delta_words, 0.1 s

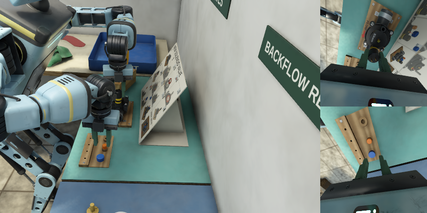R -147 621 722, 0 100 0, 100 0 -5, 32. L -126 578 973, 0 100 0, 98 0 20, 28. Base. Camera 703, 4 54 84, 100 -8 0

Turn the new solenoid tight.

R right 0 L up 1 cw 28 close 28 B500500500
